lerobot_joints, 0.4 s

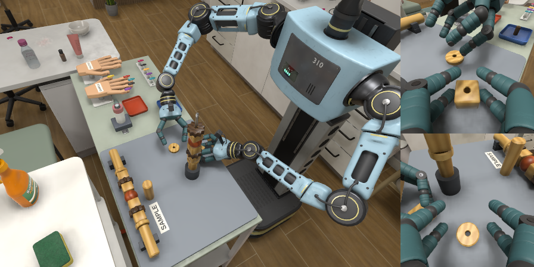R joints 68 59 -98 93 141 -33 6, 500 -137 79, 21 79 -57, 97 -26 0, 58, tips 19 -37 131, 19 37 131, -19 37 131, -19 -37 131. L joints 39 33 -87 109 -10 -29 148, 419 -84 51, 53 -72 -45, -81 -59 0, 20, tips 19 20 130, 19 -16 129, -19 -24 131, -19 25 131. Torso joints 684. Base. Camera 732 381 825, -35 -52 -78, -87 48 7
{"right_j1.pos": 67.7, "right_j2.pos": 58.8, "right_j3.pos": -97.8, "right_j4.pos": 92.7, "right_j5.pos": 141.1, "right_j6.pos": -33.1, "right_j7.pos": 5.5, "right_grip.pos": 52, "right_thumb_x.pos": 18.6, "right_thumb_y.pos": -37.3, "right_thumb_z.pos": 130.8, "right_index_x.pos": 18.6, "right_index_y.pos": 37.1, "right_index_z.pos": 130.9, "right_middle_x.pos": -18.6, "right_middle_y.pos": 37.4, "right_middle_z.pos": 130.9, "right_ring_x.pos": -18.6, "right_ring_y.pos": -37.4, "right_ring_z.pos": 130.8, "left_j1.pos": 38.9, "left_j2.pos": 33.2, "left_j3.pos": -87.3, "left_j4.pos": 108.6, "left_j5.pos": -9.7, "left_j6.pos": -29.0, "left_j7.pos": 148.4, "left_grip.pos": 17, "left_thumb_x.pos": 18.6, "left_thumb_y.pos": 19.8, "left_thumb_z.pos": 130.3, "left_index_x.pos": 18.6, "left_index_y.pos": -15.9, "left_index_z.pos": 129.3, "left_middle_x.pos": -18.6, "left_middle_y.pos": -24.4, "left_middle_z.pos": 131.0, "left_ring_x.pos": -18.6, "left_ring_y.pos": 24.7, "left_ring_z.pos": 131.2, "t1.pos": 683.8, "forward.pos": 0.0, "left.pos": 0.0, "turn_left.pos": 0.0}

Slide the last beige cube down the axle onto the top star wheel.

{"right_j1.pos": 67.5, "right_j2.pos": 58.7, "right_j3.pos": -97.7, "right_j4.pos": 92.6, "right_j5.pos": 141.2, "right_j6.pos": -33.1, "right_j7.pos": 5.3, "right_grip.pos": 52, "right_thumb_x.pos": 18.6, "right_thumb_y.pos": -37.5, "right_thumb_z.pos": 130.9, "right_index_x.pos": 18.6, "right_index_y.pos": 37.1, "right_index_z.pos": 131.0, "right_middle_x.pos": -18.6, "right_middle_y.pos": 38.0, "right_middle_z.pos": 130.9, "right_ring_x.pos": -18.6, "right_ring_y.pos": -37.2, "right_ring_z.pos": 131.0, "left_j1.pos": 26.6, "left_j2.pos": 31.2, "left_j3.pos": -74.1, "left_j4.pos": 108.2, "left_j5.pos": 0.1, "left_j6.pos": -28.0, "left_j7.pos": 128.2, "left_grip.pos": 26, "left_thumb_x.pos": 18.6, "left_thumb_y.pos": 22.7, "left_thumb_z.pos": 131.1, "left_index_x.pos": 18.6, "left_index_y.pos": -22.7, "left_index_z.pos": 131.0, "left_middle_x.pos": -18.6, "left_middle_y.pos": -21.2, "left_middle_z.pos": 131.4, "left_ring_x.pos": -18.6, "left_ring_y.pos": 21.3, "left_ring_z.pos": 131.4, "t1.pos": 685.0, "forward.pos": -0.1, "left.pos": -0.1, "turn_left.pos": 0.0}
